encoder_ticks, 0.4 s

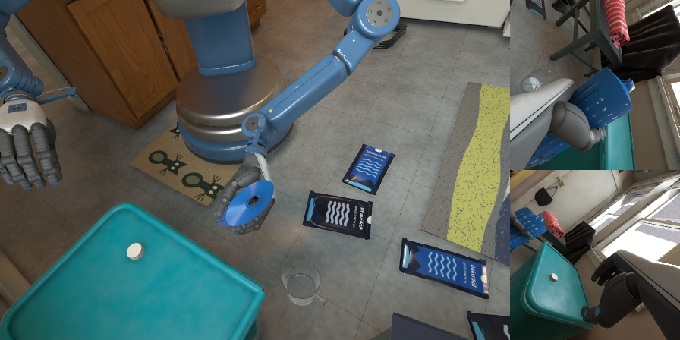R joints 30 73 -50 118 -2 -18 57, 739 -333 580, 64 10 -76, 62 52 59, 65, tips 22 23 176, 30 109 178, 5 109 178, -18 110 172, -39 113 155. L joints 46 36 -87 94 -33 -50 -142, 818 64 433, 71 -70 3, -61 -60 51, 28, tips 23 -42 176, 30 -92 178, 6 -90 178, -18 -91 172, -39 -94 155. Torso joints 15. Camera 1134 203 1009, -62 -9 -78, 3 99 -14
2392,2880,1475,3393,2028,1849,2695,65,22,23,176,30,109,178,5,109,178,-18,110,172,-39,113,155,2574,2460,1054,3123,1671,1483,434,28,23,-42,176,30,-92,178,6,-90,178,-18,-91,172,-39,-94,155,15

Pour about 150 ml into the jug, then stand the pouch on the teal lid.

2392,2880,1475,3393,2027,1848,2695,65,22,23,176,30,110,178,5,109,178,-18,110,172,-39,113,155,2617,2473,1047,3198,1620,1394,319,13,26,-81,162,29,-67,170,6,-79,173,-18,-88,171,-39,-93,155,15
